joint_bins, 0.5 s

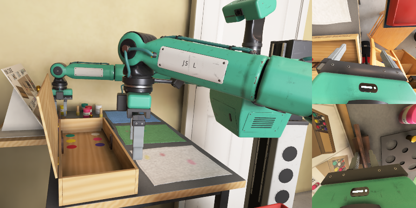R joints 88 5 -79 9 80 -90 -98, 845 -264 45, 0 0 -100, -98 -20 0, 30. L joints 103 69 -91 108 98 -99 40, 526 398 151, 0 0 -100, 0 100 0, 110. Torso joints 557. Base. Camera 566 925 351, -15 -97 -20, -99 14 6

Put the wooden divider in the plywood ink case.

129 121 128 114 128 129 121 0 128 128 128 128 128 128 128 255 128 128 128 128
